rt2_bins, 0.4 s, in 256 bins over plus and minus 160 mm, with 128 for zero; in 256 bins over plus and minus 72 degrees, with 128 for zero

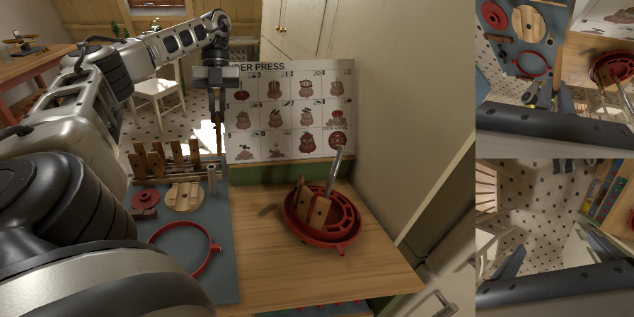R 369 -283 429, 0 0 -100, 0 100 0, 110. L 379 509 277, -23 -32 -92, 80 -60 0, 11. Base. Head 52 37. Camera 94 68 538, 50 63 -60, 78 -62 0

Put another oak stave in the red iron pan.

0 128 128 128 128 128 128 0 163 86 132 128 128 74 255 128 128 128 128 128
